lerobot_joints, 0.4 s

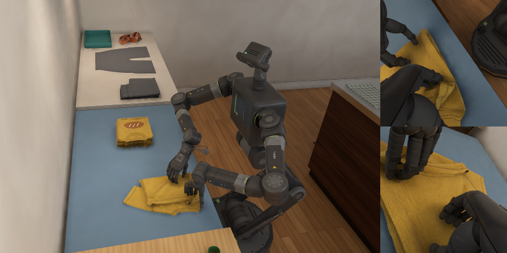R joints 69 13 -93 103 33 -67 61, 403 99 21, 0 -1 -100, 79 61 -1, 43, tips 15 18 124, 21 76 125, 4 76 125, -13 76 122, -28 79 109. L joints 63 69 -78 114 90 -65 -48, 357 274 39, -1 26 -97, -4 97 26, 96, tips 15 12 123, 21 -105 125, 4 -106 125, -13 -107 122, -28 -103 103. Torso joints 276. Base. Camera 720 1297 1153, -24 -80 -55, -97 24 6
{"right_j1.pos": 68.8, "right_j2.pos": 13.1, "right_j3.pos": -93.4, "right_j4.pos": 103.4, "right_j5.pos": 33.1, "right_j6.pos": -67.2, "right_j7.pos": 61.4, "right_grip.pos": 45, "right_thumb_x.pos": 14.9, "right_thumb_y.pos": 17.7, "right_thumb_z.pos": 124.3, "right_index_x.pos": 20.7, "right_index_y.pos": 75.8, "right_index_z.pos": 125.2, "right_middle_x.pos": 4.0, "right_middle_y.pos": 75.6, "right_middle_z.pos": 125.4, "right_ring_x.pos": -12.5, "right_ring_y.pos": 76.4, "right_ring_z.pos": 121.6, "right_little_x.pos": -27.6, "right_little_y.pos": 78.7, "right_little_z.pos": 109.1, "left_j1.pos": 63.5, "left_j2.pos": 68.8, "left_j3.pos": -77.6, "left_j4.pos": 113.8, "left_j5.pos": 90.5, "left_j6.pos": -64.6, "left_j7.pos": -47.7, "left_grip.pos": 100, "left_thumb_x.pos": 15.0, "left_thumb_y.pos": 12.1, "left_thumb_z.pos": 123.0, "left_index_x.pos": 21.0, "left_index_y.pos": -104.7, "left_index_z.pos": 124.6, "left_middle_x.pos": 4.0, "left_middle_y.pos": -106.1, "left_middle_z.pos": 125.4, "left_ring_x.pos": -12.7, "left_ring_y.pos": -107.3, "left_ring_z.pos": 121.9, "left_little_x.pos": -27.9, "left_little_y.pos": -102.8, "left_little_z.pos": 103.1, "t1.pos": 276.3, "forward.pos": 0.0, "left.pos": 0.0, "turn_left.pos": 0.0}

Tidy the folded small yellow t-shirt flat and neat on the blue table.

{"right_j1.pos": 68.4, "right_j2.pos": 13.2, "right_j3.pos": -93.6, "right_j4.pos": 103.3, "right_j5.pos": 32.5, "right_j6.pos": -66.9, "right_j7.pos": 61.6, "right_grip.pos": 44, "right_thumb_x.pos": 15.5, "right_thumb_y.pos": 17.9, "right_thumb_z.pos": 123.8, "right_index_x.pos": 20.6, "right_index_y.pos": 75.9, "right_index_z.pos": 125.3, "right_middle_x.pos": 4.0, "right_middle_y.pos": 75.6, "right_middle_z.pos": 125.4, "right_ring_x.pos": -12.0, "right_ring_y.pos": 76.2, "right_ring_z.pos": 121.7, "right_little_x.pos": -27.6, "right_little_y.pos": 78.8, "right_little_z.pos": 109.1, "left_j1.pos": 62.9, "left_j2.pos": 71.1, "left_j3.pos": -77.0, "left_j4.pos": 112.4, "left_j5.pos": 92.5, "left_j6.pos": -64.8, "left_j7.pos": -51.7, "left_grip.pos": 100, "left_thumb_x.pos": 15.2, "left_thumb_y.pos": 12.4, "left_thumb_z.pos": 122.7, "left_index_x.pos": 21.0, "left_index_y.pos": -106.2, "left_index_z.pos": 124.7, "left_middle_x.pos": 3.9, "left_middle_y.pos": -105.2, "left_middle_z.pos": 125.6, "left_ring_x.pos": -12.7, "left_ring_y.pos": -106.7, "left_ring_z.pos": 121.9, "left_little_x.pos": -28.3, "left_little_y.pos": -104.2, "left_little_z.pos": 102.7, "t1.pos": 276.1, "forward.pos": 0.0, "left.pos": 0.0, "turn_left.pos": 0.0}
